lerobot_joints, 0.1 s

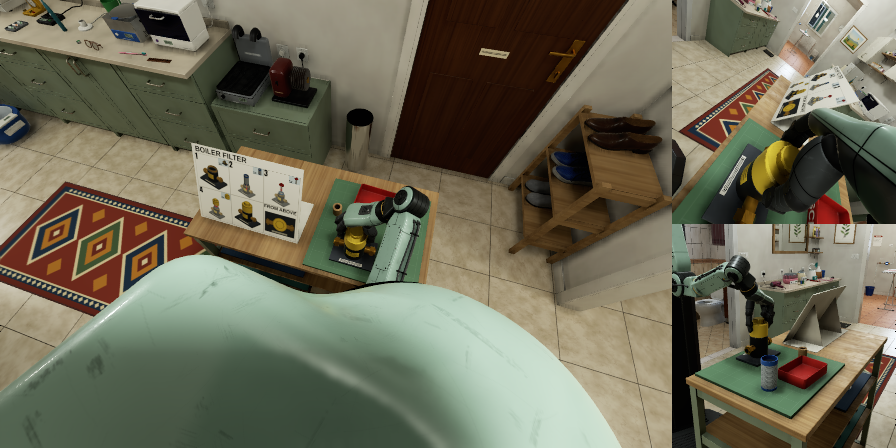R joints -20 9 103 39 -107 -77, 426 254 1014, 1 1 -100, -34 94 0, 69, tips 21 10 149, 31 98 150, 8 98 150, -14 52 67. Torso joints 837. Camera 80 42 1800, 37 32 -87, 65 -76 0
{"j1.pos": -19.6, "j2.pos": 8.5, "j3.pos": 102.6, "j4.pos": 39.1, "j5.pos": -106.6, "j6.pos": -77.5, "grip.pos": 60, "thumb_x.pos": 21.3, "thumb_y.pos": 10.2, "thumb_z.pos": 148.8, "index_x.pos": 31.1, "index_y.pos": 98.5, "index_z.pos": 150.5, "middle_x.pos": 8.3, "middle_y.pos": 98.4, "middle_z.pos": 150.1, "ring_x.pos": -13.6, "ring_y.pos": 51.6, "ring_z.pos": 67.1, "t1.pos": 837.5}

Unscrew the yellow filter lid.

{"j1.pos": -20.3, "j2.pos": 11.4, "j3.pos": 98.8, "j4.pos": 39.7, "j5.pos": -111.2, "j6.pos": -84.1, "grip.pos": 60, "thumb_x.pos": 20.3, "thumb_y.pos": 10.2, "thumb_z.pos": 148.8, "index_x.pos": 31.1, "index_y.pos": 99.5, "index_z.pos": 150.5, "middle_x.pos": 8.3, "middle_y.pos": 99.4, "middle_z.pos": 150.2, "ring_x.pos": -13.6, "ring_y.pos": 51.7, "ring_z.pos": 67.1, "t1.pos": 837.5}
